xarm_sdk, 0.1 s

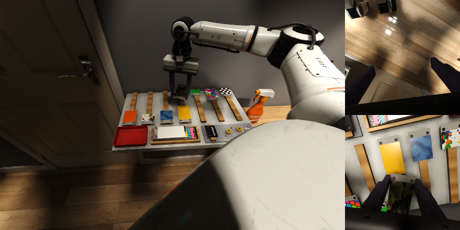R 488 -399 82, 0 0 -100, 84 55 0, 55. L 405 245 254, 0 0 -100, 0 100 0, 128. Base. Head -40 46. Camera 131 -52 462, 53 -45 -72, -65 -76 0
right.set_servo_cartesian([487.7, -398.6, 82.2, 179.8, 0.2, 123.3])
right.set_gripper_position(368)
left.set_servo_cartesian([405.3, 245.3, 254.4, 180.0, 0.0, -180.0])
left.set_gripper_position(850)
base.move(0.0, 0.0, 0.0)
head.move(-40.4, 45.9)

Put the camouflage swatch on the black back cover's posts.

right.set_servo_cartesian([472.3, -365.1, 99.4, 179.9, 0.0, 107.3])
right.set_gripper_position(295)
